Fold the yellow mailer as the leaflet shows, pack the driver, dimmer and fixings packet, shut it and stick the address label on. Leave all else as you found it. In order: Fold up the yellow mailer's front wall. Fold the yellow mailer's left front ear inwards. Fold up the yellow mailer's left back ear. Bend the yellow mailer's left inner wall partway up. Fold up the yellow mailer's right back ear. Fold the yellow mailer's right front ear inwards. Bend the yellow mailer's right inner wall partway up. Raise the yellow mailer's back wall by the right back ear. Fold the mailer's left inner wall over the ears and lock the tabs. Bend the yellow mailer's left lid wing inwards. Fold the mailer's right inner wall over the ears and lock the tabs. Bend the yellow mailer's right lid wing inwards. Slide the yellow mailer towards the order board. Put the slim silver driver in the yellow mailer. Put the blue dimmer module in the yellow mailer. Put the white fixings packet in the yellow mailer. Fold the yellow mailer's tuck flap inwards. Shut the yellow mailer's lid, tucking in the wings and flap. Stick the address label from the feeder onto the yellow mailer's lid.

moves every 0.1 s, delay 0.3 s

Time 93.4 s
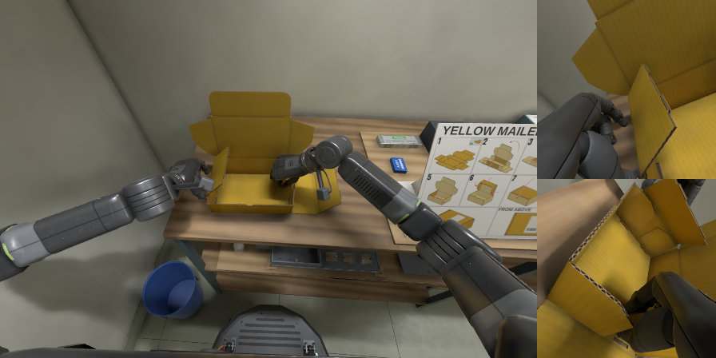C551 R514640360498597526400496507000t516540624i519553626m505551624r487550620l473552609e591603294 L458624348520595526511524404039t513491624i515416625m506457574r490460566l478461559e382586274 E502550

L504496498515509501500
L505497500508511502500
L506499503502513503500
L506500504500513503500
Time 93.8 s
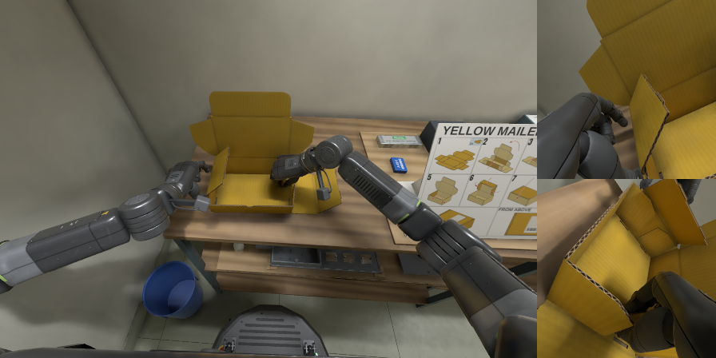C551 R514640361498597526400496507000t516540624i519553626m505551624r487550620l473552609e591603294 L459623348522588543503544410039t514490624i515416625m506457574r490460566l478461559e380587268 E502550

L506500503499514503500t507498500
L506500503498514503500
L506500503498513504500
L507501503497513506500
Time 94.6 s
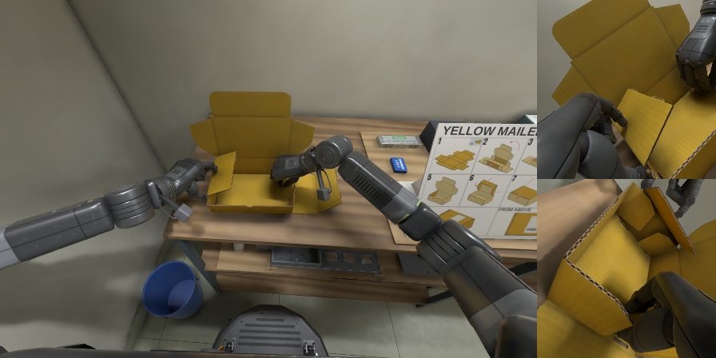C551 R514640361498597526400496507000t516540624i519553626m505551624r487550620l473552609e591603294 L461623348526590536468543415038t516489625i515415625m506457574r490460566l478461559e376578268 E502550

L506504502491505509500t500487499i501515499m500500497r500500497l501500497
L505504503491504510500t501482499i501519498
L505506502490503510500t502483498i501518498m500500497r500500497
L504508501488501510500t503483497i502519497m500500497r500500497l500500498
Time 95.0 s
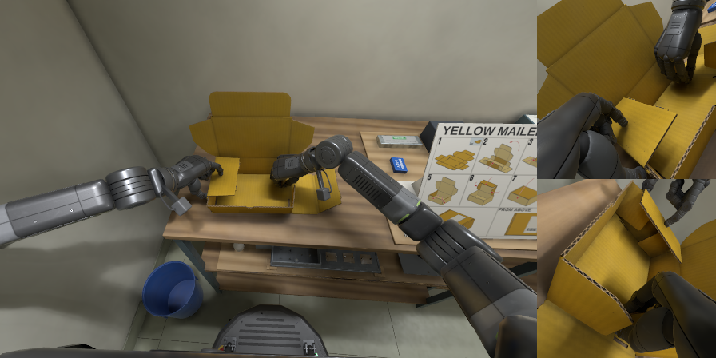C551 R514640360498597526400496507000t516540624i519553626m505551624r487550620l473552609e591603294 L463623347520595523450530419037t514488624i515417626m506457573r490460565l478461559e377572274 E502550

L504511500487500510500m500500497l500500498
L503514500487500511500t505491499i503516498m500500497r500500497l500499498
L502517500486500511500t506488498i503519498m500500497r500500497l501499498
L499522502485500509500t506487498m500500497l500499498
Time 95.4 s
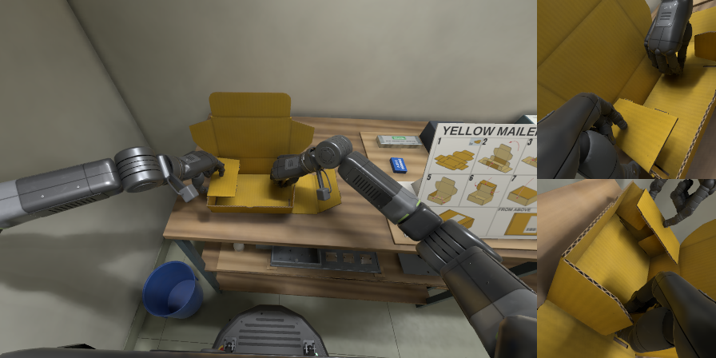C551 R514640361498597526400496507000t516540624i519553626m505551624r487550620l473552609e591603294 L464622348508599513445515418026t510480623i513420625m506456569r491460561l479460556e379569281 E502550

L497525503486501507500t506485498i503520498m500500497r499499498l500499498
R503520500 L495528502489504506500
L494531501492507505500m500499498l500499498
L493533500494509504500r500499499
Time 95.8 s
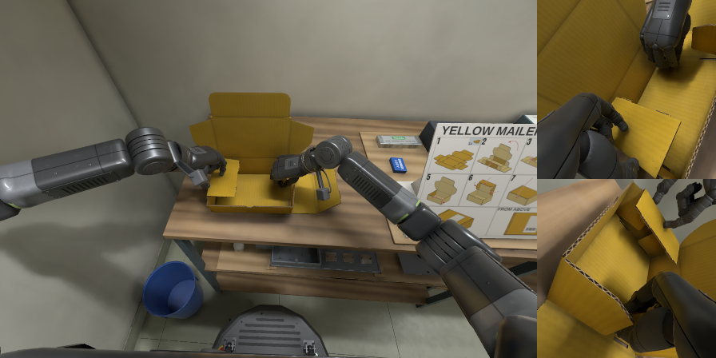C551 R513640361498597526400496507000t516540624i519554626m505551624r487550620l473552609e590603295 L464622350500600502443501418021t510477623i514425624m506456565r491460558l479459553e383567289 E502550

L493534499494510504500
R499502503499500500500 L499502503499498500500
Lt504488498i502511499r500498499
R499502503
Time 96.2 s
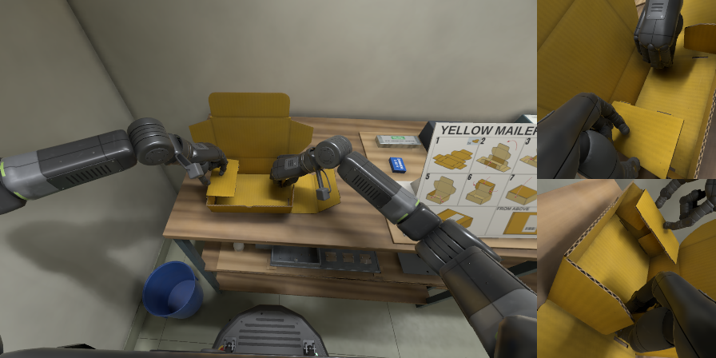C551 R513640362497596526400495507000t516540624i519554626m505551624r487550620l473552609e590603295 L464622353499600500435499424018t512476623i515430623m506456563r490459557l478458551e384566292 E502550

hold
hold
R501504500
R501507500
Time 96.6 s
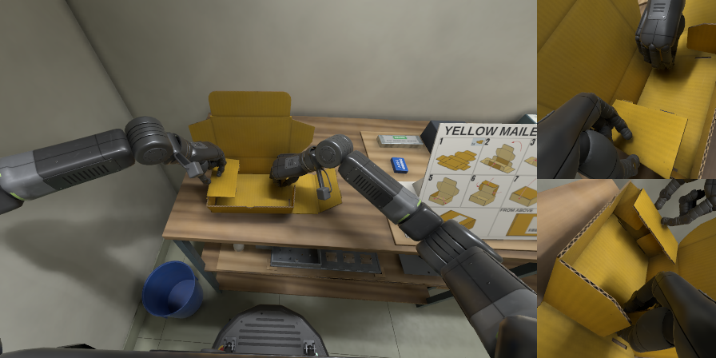C551 R513640360497597526400495507000t516541624i520555626m505552624r487550620l473552609e591603293 L464621351499600500437499422011t512473623i516439623m506455563r490457556l478458551e385566289 E502550

R500510500
R501512500 Lt504492498
R501515500 Lt504493498
R501517500 Li500501500
